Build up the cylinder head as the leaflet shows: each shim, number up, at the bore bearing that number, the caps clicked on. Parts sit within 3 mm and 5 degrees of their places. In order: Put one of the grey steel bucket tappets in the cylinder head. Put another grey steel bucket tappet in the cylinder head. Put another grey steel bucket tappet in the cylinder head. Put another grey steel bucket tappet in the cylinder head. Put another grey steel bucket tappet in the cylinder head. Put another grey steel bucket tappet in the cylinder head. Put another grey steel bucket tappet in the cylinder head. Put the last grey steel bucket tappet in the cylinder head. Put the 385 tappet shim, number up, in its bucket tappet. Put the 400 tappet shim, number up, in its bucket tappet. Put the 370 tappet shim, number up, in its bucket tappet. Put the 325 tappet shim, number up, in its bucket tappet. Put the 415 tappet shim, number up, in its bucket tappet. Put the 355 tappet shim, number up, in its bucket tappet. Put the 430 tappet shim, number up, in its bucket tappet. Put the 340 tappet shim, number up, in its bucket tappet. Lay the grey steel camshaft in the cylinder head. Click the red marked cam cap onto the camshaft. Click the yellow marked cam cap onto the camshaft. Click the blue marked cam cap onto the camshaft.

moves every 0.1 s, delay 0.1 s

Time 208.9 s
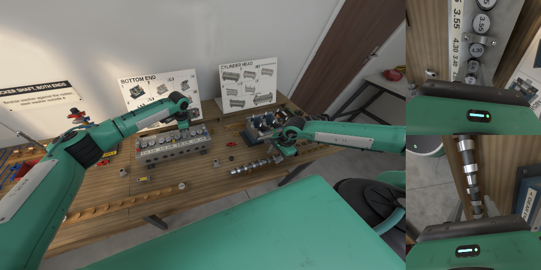C549 R591651337500600500471500596052e651557279 L473641369501600500471500596029e408581303

L499500499
L499501499
hold
L500499499500500500510
L500499499500500500508
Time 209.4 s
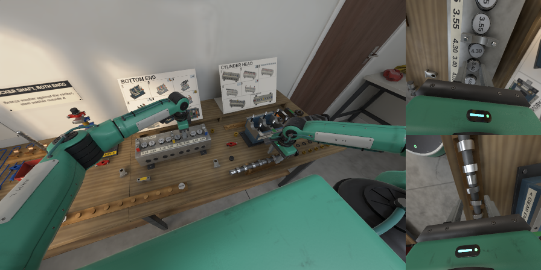C549 R591651337500600500471500596052e651557279 L473642369501600500471500596030e408581303

hold
hold
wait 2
R499499503500499500500 L499490499
R498499507 L499480498
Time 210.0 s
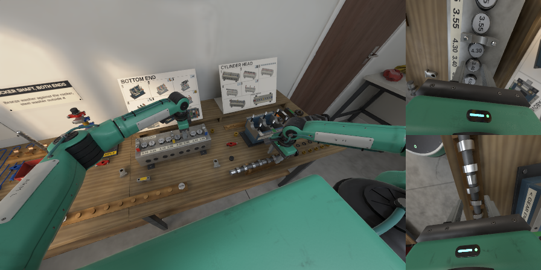C549 R591651337500600500471500596052e651557279 L473642369501600500471500596037e408581303

R498499505500499500500 L497466497e496483503
L492459493500499500504e490478502
L478468484500494500500
L463484473500489500500
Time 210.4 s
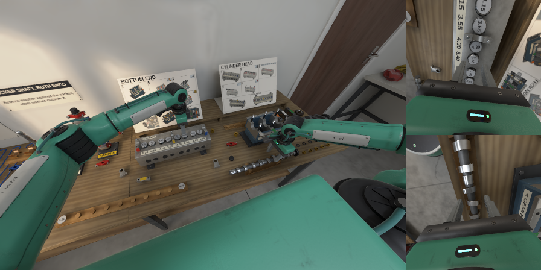C549 R590651340500600499470501595052e651557280 L472628368501600500471500596041e404574303

L455495468500487500500
R499498499 L454499468500488500506
L455500468499488500500e458502472
L456500468499488500500e460501470
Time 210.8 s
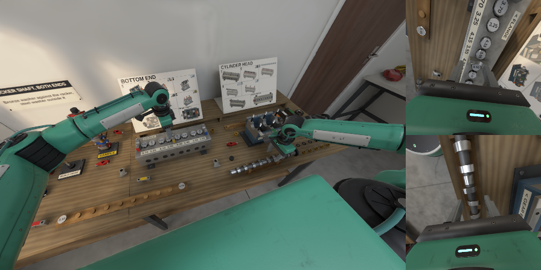C549 R590651340500600499470501595052e651557280 L454624356501600501454499589047e385575294

L456501468499487500500e461502467
L454501467499487500505
L454500468499488500500
L455500468500488500503
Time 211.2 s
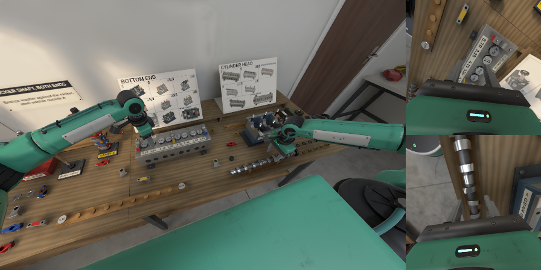C549 R590651340500600499470501595052e651557281 L435624343500600501438500579052e367575279

L455500468500488500500
L456500468499488500503
L455500468499487500500e474494456
L455501469500488500503e476493454
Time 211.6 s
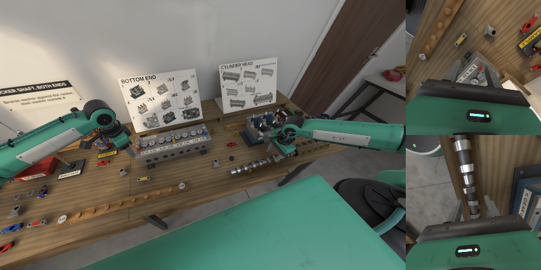C549 R591651340500600499470501595052e651557281 L415625329500600501425500566058e353575261

L456504469500488500500e480495454
L456507468499487500503e483496453
L456509469500487500500e486495453
L457511469500488500504e489495454
